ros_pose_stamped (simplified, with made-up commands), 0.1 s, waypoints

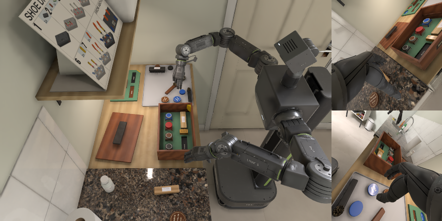R 528 -240 135, 1 1 -100, 24 97 2, 50, tips 13 8 104, 20 70 106, 6 71 106, -8 34 56, -18 33 50. L 468 284 191, 0 0 -100, -97 25 0, 81, tips 13 10 103, 18 -89 104, 3 -90 105, -11 -90 102, -24 -88 86. Base. Camera 576 732 1088, 3 -63 -78, -100 -1 -3
right_pose: {position: {x: 0.5279, y: -0.2396, z: 0.1352}, orientation: {x: 0.123, y: 0.992, z: 0.008, w: 0.006}}
right_gripper: {position: 0.0497}
right_thumb: {thumb_x: 0.0125, thumb_y: 0.0081, thumb_z: 0.1043}
right_index: {index_x: 0.0200, index_y: 0.0702, index_z: 0.1055}
right_middle: {middle_x: 0.0057, middle_y: 0.0706, middle_z: 0.1058}
right_ring: {ring_x: -0.0079, ring_y: 0.0337, ring_z: 0.0557}
right_little: {little_x: -0.0181, little_y: 0.0333, little_z: 0.0496}
left_pose: {position: {x: 0.4682, y: 0.2839, z: 0.1910}, orientation: {x: 0.612, y: -0.791, z: -0.001, w: 0.002}}
left_gripper: {position: 0.0806}
left_thumb: {thumb_x: 0.0127, thumb_y: 0.0103, thumb_z: 0.1033}
left_index: {index_x: 0.0178, index_y: -0.0890, index_z: 0.1043}
left_middle: {middle_x: 0.0033, middle_y: -0.0895, middle_z: 0.1053}
left_ring: {ring_x: -0.0106, ring_y: -0.0901, ring_z: 0.1021}
left_little: {little_x: -0.0237, little_y: -0.0879, little_z: 0.0857}
base: {forward: 0.0000, left: 0.0000, turn_left: 0.000}

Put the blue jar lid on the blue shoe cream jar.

right_pose: {position: {x: 0.5084, y: -0.2898, z: 0.0552}, orientation: {x: 0.130, y: 0.991, z: 0.008, w: 0.003}}
right_gripper: {position: 0.0505}
right_thumb: {thumb_x: 0.0119, thumb_y: 0.0082, thumb_z: 0.1043}
right_index: {index_x: 0.0200, index_y: 0.0700, index_z: 0.1055}
right_middle: {middle_x: 0.0057, middle_y: 0.0705, middle_z: 0.1058}
right_ring: {ring_x: -0.0079, ring_y: 0.0337, ring_z: 0.0558}
right_little: {little_x: -0.0176, little_y: 0.0334, little_z: 0.0481}
left_pose: {position: {x: 0.4682, y: 0.2835, z: 0.1905}, orientation: {x: 0.613, y: -0.790, z: -0.001, w: 0.002}}
base: {forward: 0.0000, left: 0.0001, turn_left: 0.001}
